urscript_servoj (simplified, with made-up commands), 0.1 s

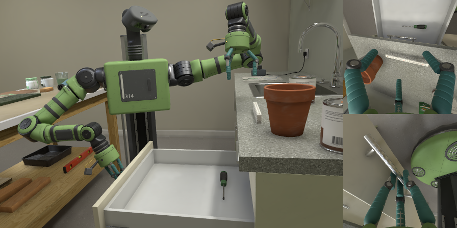R joints 23 54 -59 135 -134 66 89, 319 -91 28, 17 44 -88, -31 -83 -47, 18. L joints 131 77 -90 111 -71 105 -41, 398 340 411, 30 -11 -95, -94 -18 -28, 102. Torso joints 515. Camera 1290 -9 515, -96 12 -23, 14 99 -6
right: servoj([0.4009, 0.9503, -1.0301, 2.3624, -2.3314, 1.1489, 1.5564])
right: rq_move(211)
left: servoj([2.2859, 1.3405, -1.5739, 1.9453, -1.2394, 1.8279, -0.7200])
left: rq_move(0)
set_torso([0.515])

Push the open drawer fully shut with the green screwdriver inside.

right: rq_move(255)
left: servoj([2.2835, 1.3439, -1.5748, 1.9437, -1.2427, 1.8269, -0.7255])
